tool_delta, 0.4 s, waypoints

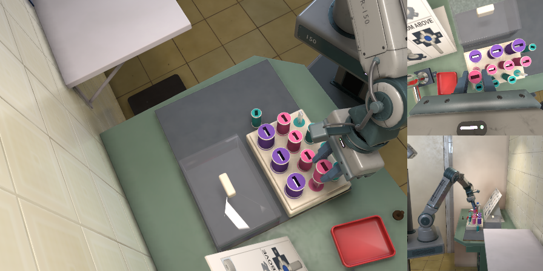R 132 707 240, -33 94 -9, -26 0 96, 29. Camera 874, -12 91 41, 99 13 0

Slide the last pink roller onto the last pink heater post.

R495501513501500499471
